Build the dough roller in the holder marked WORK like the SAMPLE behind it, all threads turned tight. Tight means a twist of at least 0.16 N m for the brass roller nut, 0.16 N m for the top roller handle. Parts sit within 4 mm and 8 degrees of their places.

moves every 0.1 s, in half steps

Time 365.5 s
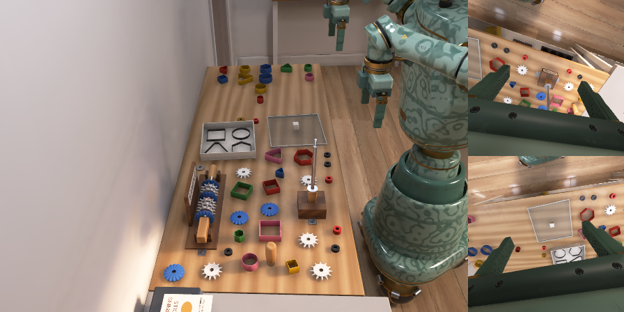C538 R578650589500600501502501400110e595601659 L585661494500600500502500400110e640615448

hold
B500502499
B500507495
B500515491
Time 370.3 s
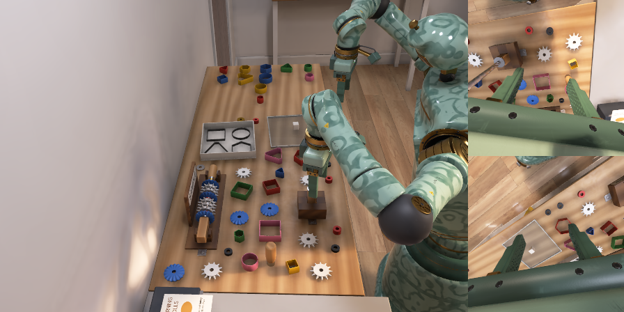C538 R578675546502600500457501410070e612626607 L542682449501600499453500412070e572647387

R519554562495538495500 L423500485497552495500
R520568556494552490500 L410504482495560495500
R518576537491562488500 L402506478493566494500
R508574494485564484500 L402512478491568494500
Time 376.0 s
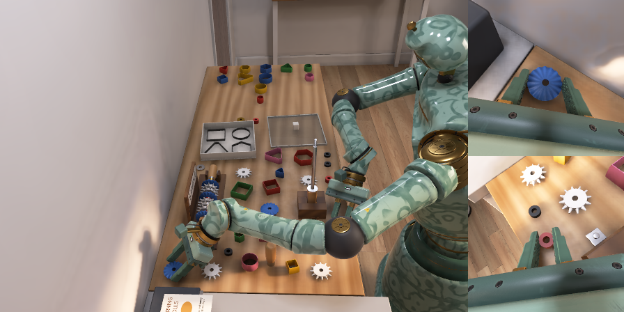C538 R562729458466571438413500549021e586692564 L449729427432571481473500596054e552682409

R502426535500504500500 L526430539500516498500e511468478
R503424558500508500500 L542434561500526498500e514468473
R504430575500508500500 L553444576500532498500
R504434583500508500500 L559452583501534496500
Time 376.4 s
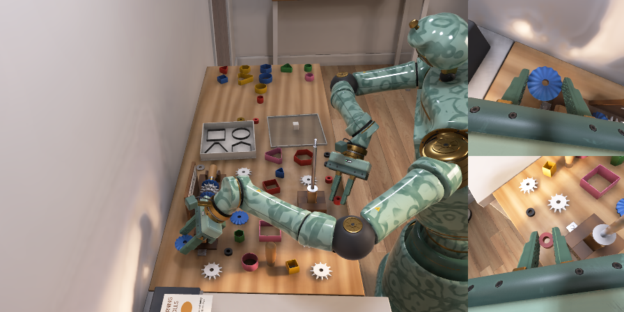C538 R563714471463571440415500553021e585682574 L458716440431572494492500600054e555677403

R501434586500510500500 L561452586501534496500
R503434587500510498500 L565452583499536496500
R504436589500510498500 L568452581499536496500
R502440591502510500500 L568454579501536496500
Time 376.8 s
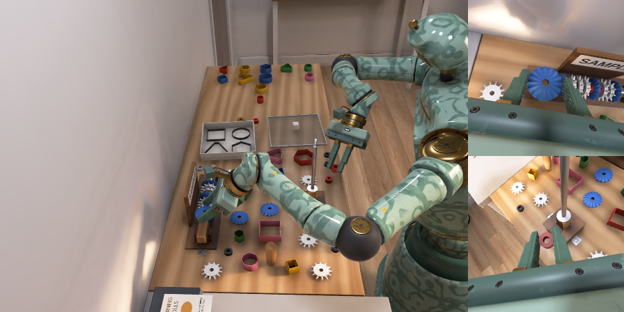C538 R563700489459571443419501559021e589674590 L471706458433574511518501598054e557673400

R502444593502510500500 L570454579501536496500
R503448595500510500500 L573456578499536496500
R505452597500512500500 L575456576499536496500
R504458599500512500500 L577456577499536496500
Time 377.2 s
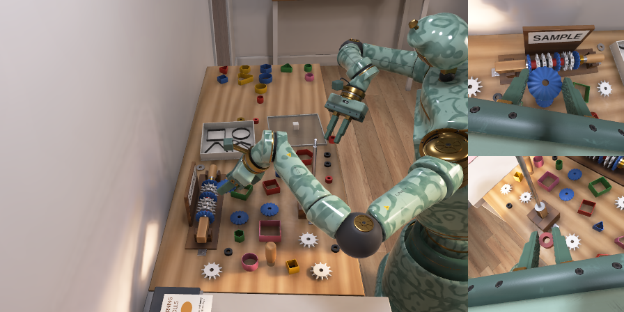C538 R564689510454571446424500565021e598668607 L486697474440576527542500591054e557671399

R502460601500510500500 L579456575499536496500e492478508
R503464603500510500500 L582458574497536497500
R503470605500512498500 L582460572497536497500
R502474607502512498500 L583460570499536496500
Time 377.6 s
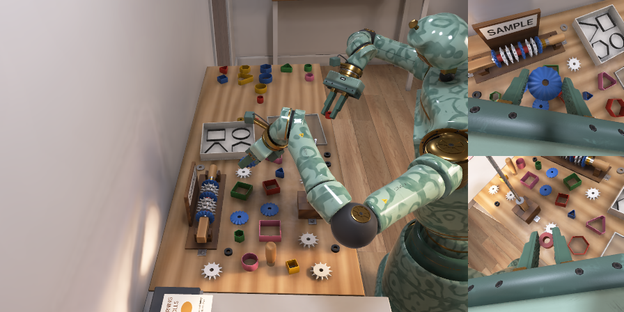C538 R564682532450571450430501571021e613665622 L503689490451577540564501577054e554666402

R502478607502510500500 L585460568499536496500
R504484608500510500500 L587460567497536497500
R504490610500512500500 L587462567497536497500
R504494610500512500500 L588464565498536498500
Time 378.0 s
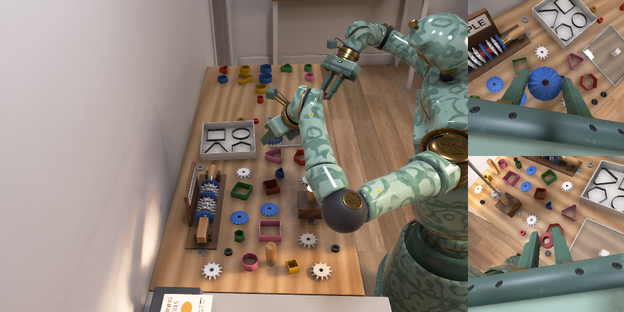C538 R565679555446571454436500576021e632666633 L521681504464579550581501558054e551662409

R504498608500512500500 L590464564498536498500
R504504608500510500500 L591464562497534497500
R504508608502510500500 L591464560497534497500
R504512610502510500500 L591466560497536497500e484464554
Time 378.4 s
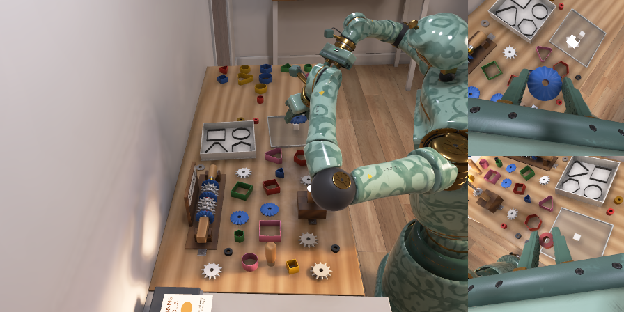C538 R565681578443571458441500581021e651668638 L540673517479581555593500535054e546656419

R503514605500512500500 L592466558497536497500
R503516597500510500500 L592466556496534499500
R503518587502508500500 L592468554498534500500
R503516566502506498500 L585470550498532500500
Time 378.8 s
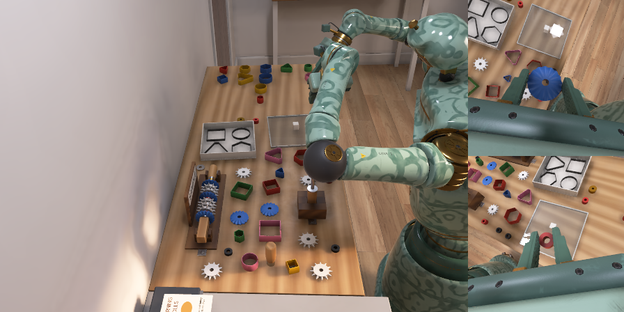C538 R566684598440571462447500585021e664668639 L559666529493582556599500511054e544649433

R502510546500506498500 L576472546498528498500
R501504523500504500500 L560478534498522500500
L542486524500516500500
L522492511
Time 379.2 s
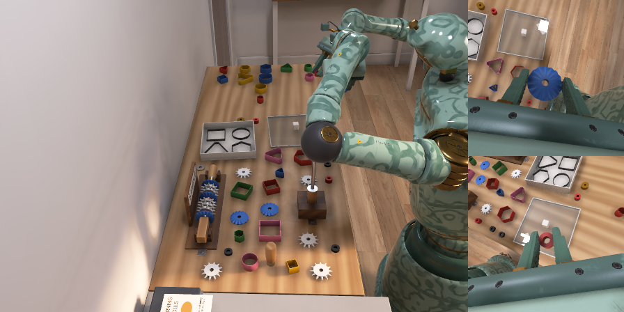C538 R566685602440571464448500586021e666668639 L570662537502583556600500496054e543644444

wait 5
R502498498
hold
hold
hold
B500500503
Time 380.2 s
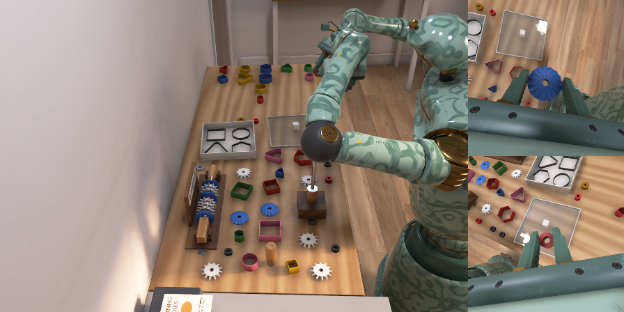C538 R566685602440571464448500586021e666668639 L570662537502583556600500496054e543644445

B501500513
B503500526
B505501540
B506501552
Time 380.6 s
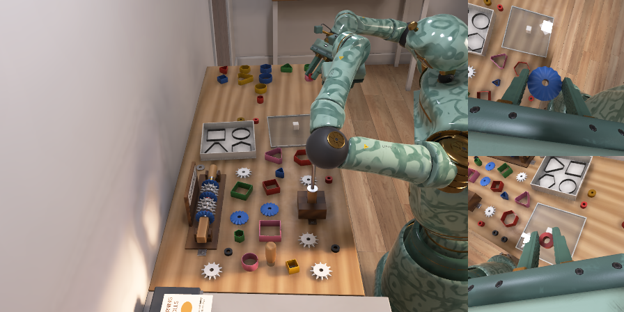C538 R558685595442571459443500582021e655668639 L567662530498583556600500503054e546644436

B507501563
B507501569
B508502574
B508502575
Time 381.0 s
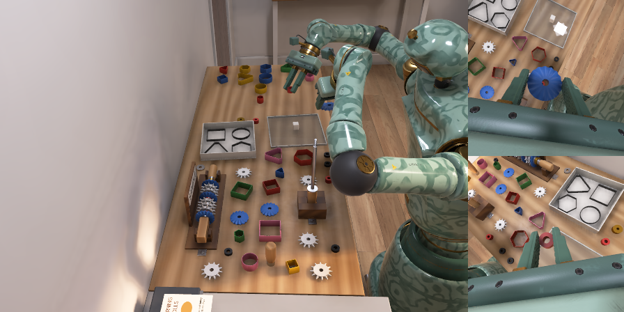C538 R537685571452571449427500569021e623668634 L558662510487583555597500523054e557644414

B508502574
B507501571
B507501564
B506501554
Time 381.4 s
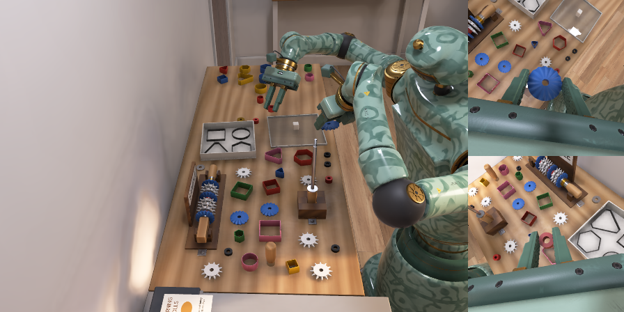C538 R520685542463571440415500552021e592668622 L554662487476583551590500543054e573644393

B504501542
B503501529
B502500516
hold
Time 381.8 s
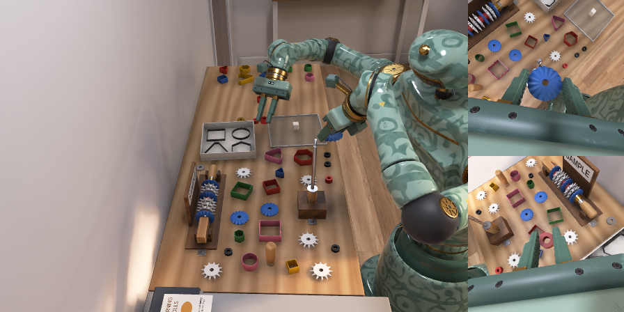C538 R515685528469571437410500544021e579668614 L554662476471583548586500551054e581644384

hold
hold
hold
hold
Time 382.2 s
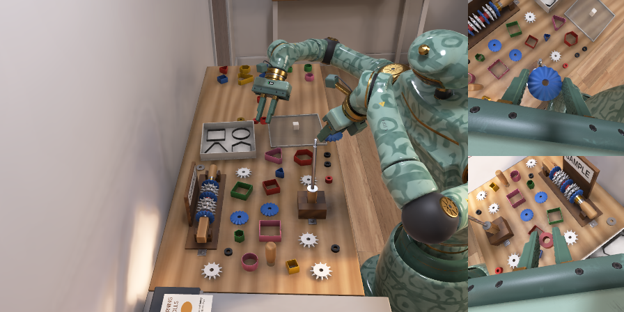C538 R515685528469571437410500544021e579668614 L554662476471583548586500551054e581644384

hold
L484512507
L466524513500498500500
L464520523
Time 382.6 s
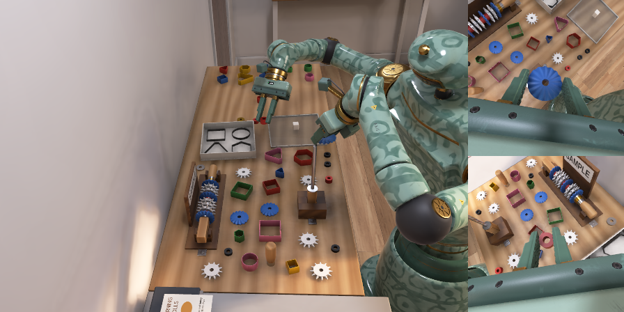C538 R515685528469571437410500544021e579668614 L549666478471583548586500552054e579646386

L474510531
L483504531
L488506524
L493508515
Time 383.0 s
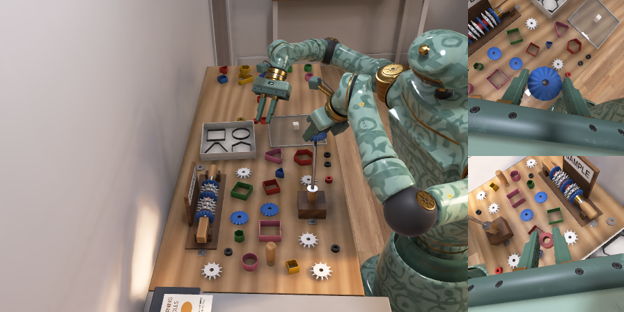C538 R515685528469571437410500544021e579668614 L545667484471583548585500552054e576647392

L497510505
L500516502
L502522500
L502522502
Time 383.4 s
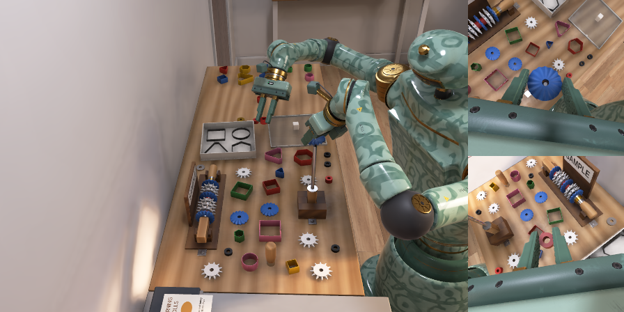C538 R515685528469571437410500544021e579668614 L545671484471583548585500552054e575650392

L499522504
L499522504
L500522502502500502500
L503522497513500507500
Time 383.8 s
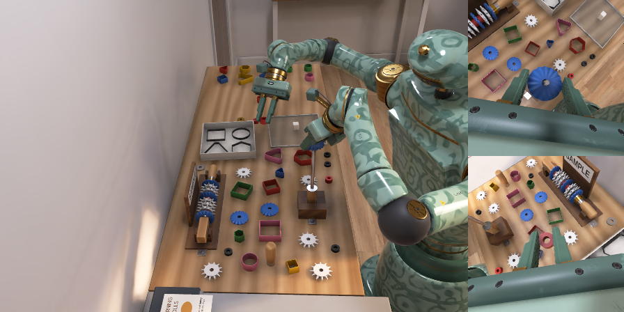C538 R515685529469571437410500544021e579668614 L545676485470582549585500552054e574653392

L503520495524500514500
L503520495524500514500
L503522497516500510500
L502526498509500504500
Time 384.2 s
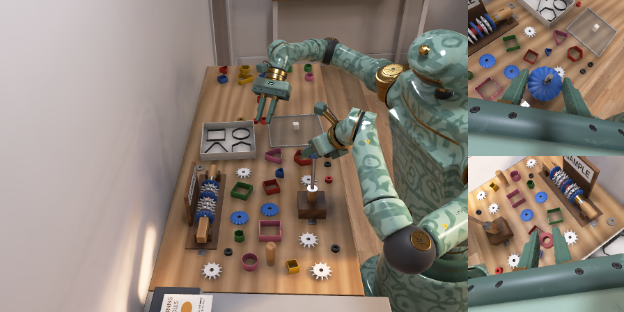C538 R515685528469571437410500544021e579668614 L545681484463571560585500552054e577666385

L502534500
L500546500
L500558500
L502570500
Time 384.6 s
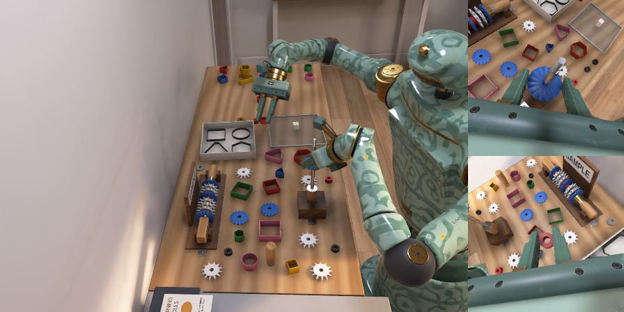C538 R515685528469571437410500544021e579668614 L545692484464571561586500552054e578674384

L502574498
L500572500
L500564500
L502548500
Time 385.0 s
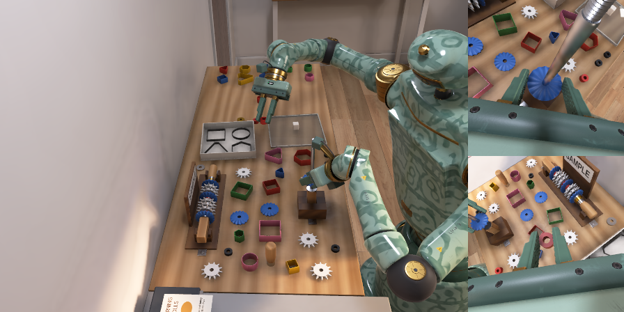C538 R515685528469571437410500544021e579668614 L545707484464571560586500552054e581686383

L502534500
L502526500
L500520500500498502515
L500512498
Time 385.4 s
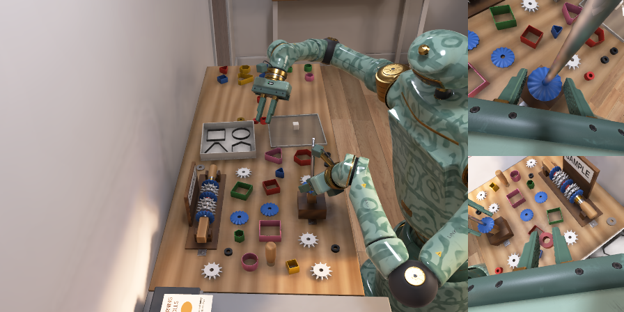C538 R515685528469571437410500544021e579668614 L545712484463571560585500552068e582690383

L500504498500500500500
L502502500
hold
hold
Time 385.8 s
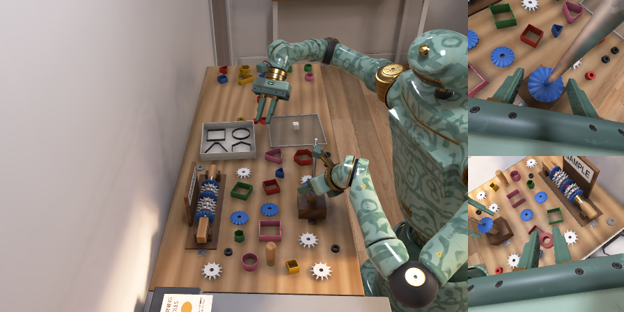C538 R515685528469571437410500544021e579668614 L545713484463571560585500552069e583691383

hold
hold
hold
hold
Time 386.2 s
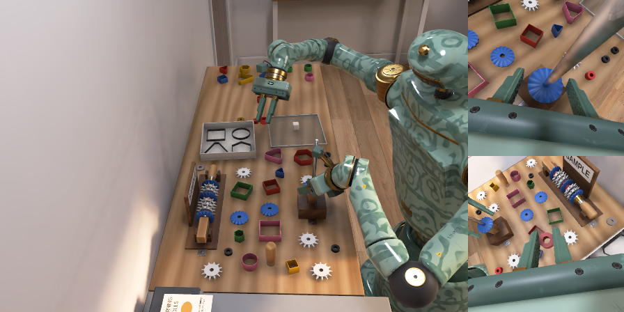C538 R515685528469571437410500544021e579668614 L545713484463571560585500552069e583691383

hold
L500498498
hold
hold
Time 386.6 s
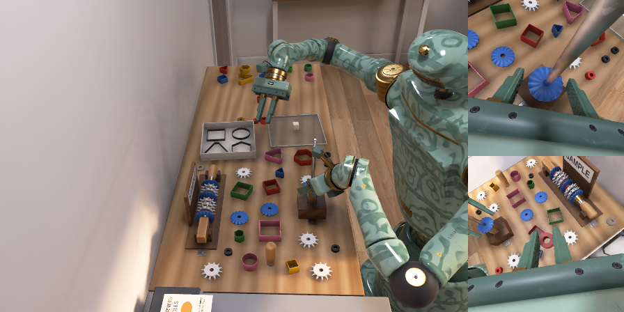C538 R515685528469571437410500544021e579668614 L545713484463571560585500552069e583691383

hold
hold
hold
hold
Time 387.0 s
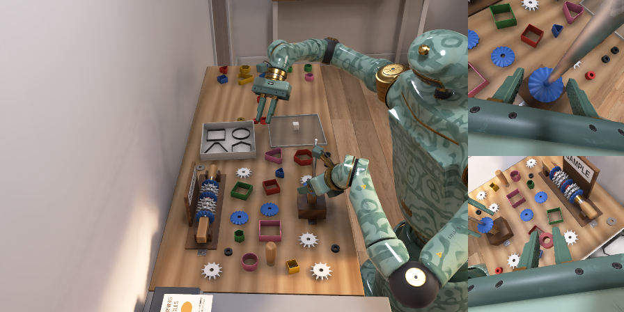C538 R515685528469571437410500544021e579668614 L545713484463571560585500552069e583691383

hold
hold
hold
hold
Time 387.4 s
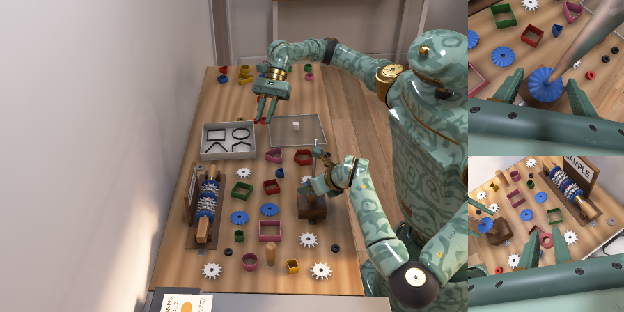C538 R515685528469571437410500544021e579668614 L545713484463571560585500552069e583691383

hold
hold
hold
hold
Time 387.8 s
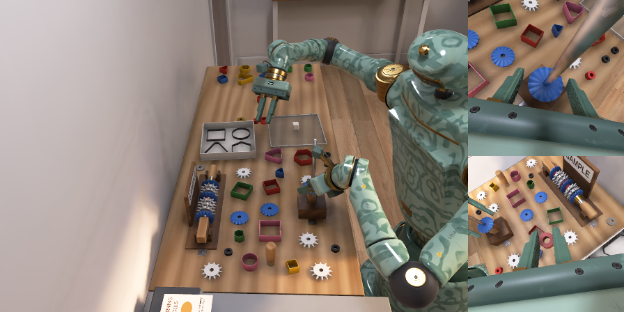C538 R515685528469571437410500544021e579668614 L545713484463571560585500552069e583691383

hold
hold
R514492485502494500500 L511490486
R528484467502486498500 L520480468500500500479
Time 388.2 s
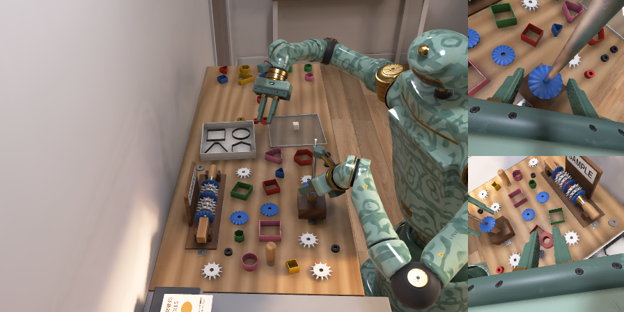C538 R516684526471571436409500541021e578668614 L547711482463571560585500552069e583690382

R545474447504478499500 L523474444500494500500
R556468433505472497500 L520476431500486500500
R564464424507466497500 L503494431500476500500
R568462419507464497500 L483514439500468500500
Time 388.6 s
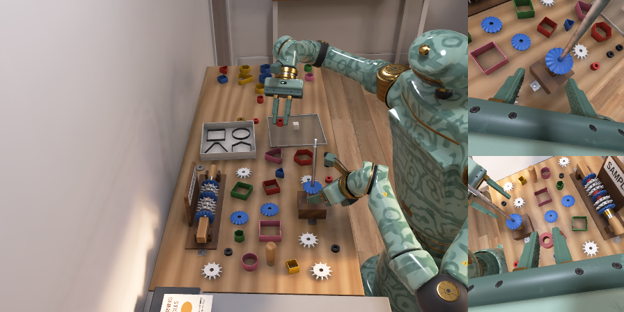C538 R528678512486575435402500521021e569667608 L549709468455571555578500563051e592686372

R568460417506462499500 L471524446500462500500
R568460417506462499500 L470526450500460500500
R564464424506466499500 L475532455500462500500
R558468433504470499500 L478536460500462500500
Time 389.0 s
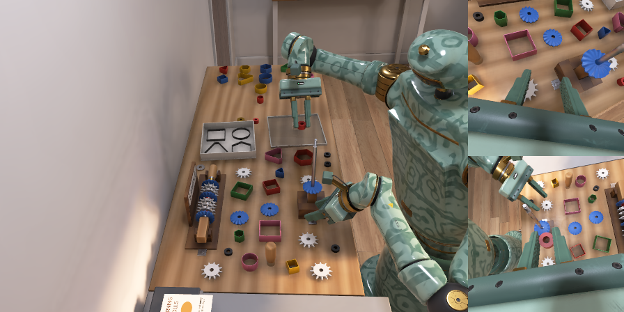C538 R542670495503578438400500495021e555663594 L543715458442571541557500582048e597689368

R547474447504476499500 L484540472500464500500
R533480464502484500500 L490538481498468500500
R516490483500492500500 L494532488498476500500
R507496495 L497522495500482502500
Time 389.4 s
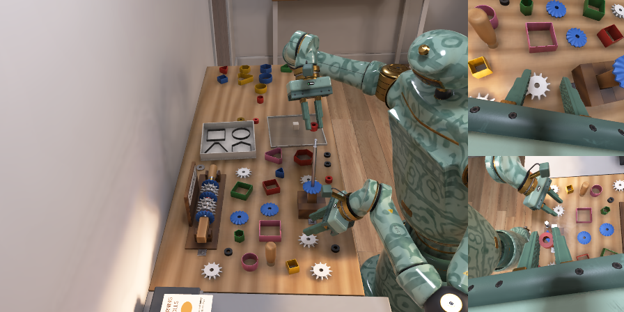C538 R548667489510579439401500485021e549659585 L540723454435571528539500592048e597695371

L500512500
L502504500
hold
hold
R499498485 L494512490500494498500
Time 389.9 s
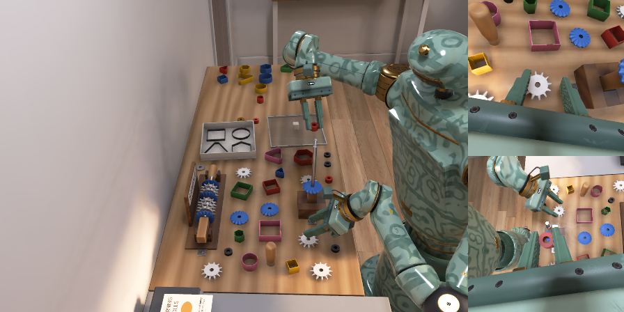C538 R548667489510579439401500485021e549659585 L541724454434570526537500593048e597697371

R498498473 L489526483498488498500
R499500467e488488473 L493536486500490500500
R502502472 L499538496500496500500
R505502479500500502500 L500528500
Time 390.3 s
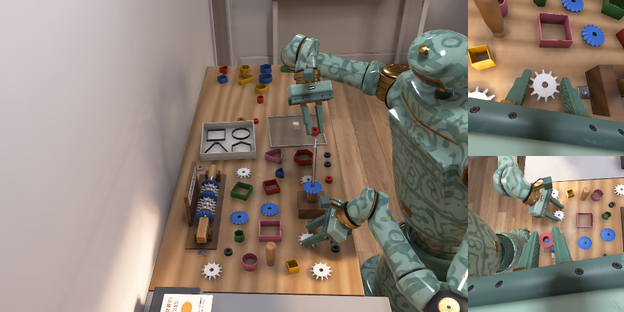C538 R548667483510579440401500485021e547658580 L539731451433571522531500595048e599700372

R506502483 L500516500
R502504490 L502506500
R501506494 L502502500500500500495
R502514498
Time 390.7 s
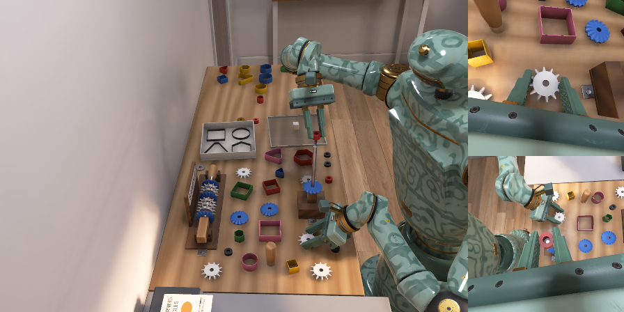C538 R548668480509579440401500485021e546658578 L539733451433571522531500595043e600701372

R502522500 L500502500500500500496
R500524498
R501522496 L502504500500500500494
R501522496
